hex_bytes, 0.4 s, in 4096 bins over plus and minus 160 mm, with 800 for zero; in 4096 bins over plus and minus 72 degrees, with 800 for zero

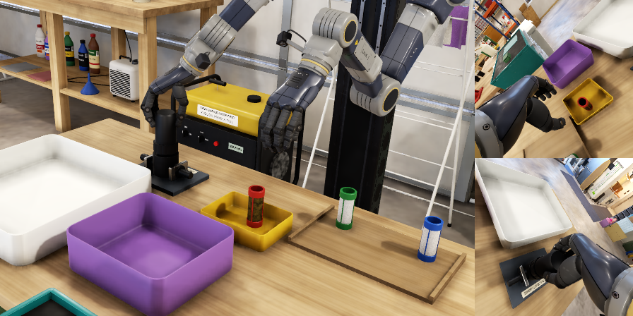R -145 483 1283, 0 100 -1, -100 0 -2, 41, tips 16 20 124, 21 77 125, 3 76 125, -13 71 121, -28 73 110. L 106 422 1050, -1 100 0, 70 0 72, 56, tips 15 -11 125, 21 -83 126, 3 -82 126, -13 -83 122, -27 -84 109. Base. Camera 1429, 2 41 91, 100 -5 0

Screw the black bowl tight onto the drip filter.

8077F38048067FA93AB887F97EF80E80281280F80080080080080080080080080080080080080080080068E800800800800800800800800800800800800800800800800800800
